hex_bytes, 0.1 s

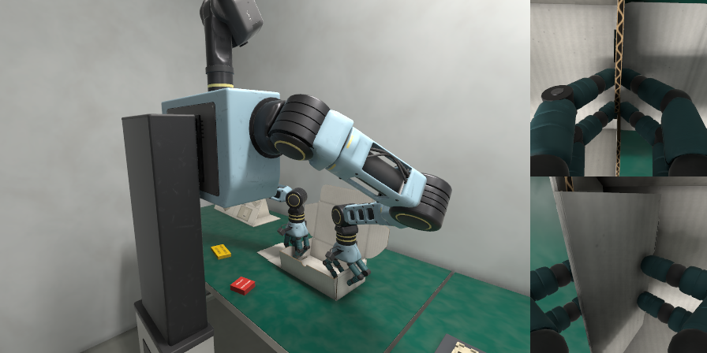R 248 491 774, 3 100 -2, -63 3 77, 34, tips 19 -26 110, 19 25 109, -19 24 109, -19 -26 111. L 111 482 947, 0 100 0, -64 0 77, 0, tips 19 5 130, 19 -7 131, -19 -6 130, -19 7 131. Base. Camera 1337, 0 19 98, 100 2 0

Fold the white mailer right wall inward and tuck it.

800800800800800800D31800800800800800800800800800800800800801801826800800800FFF800800800800800800800800800800800800800800800
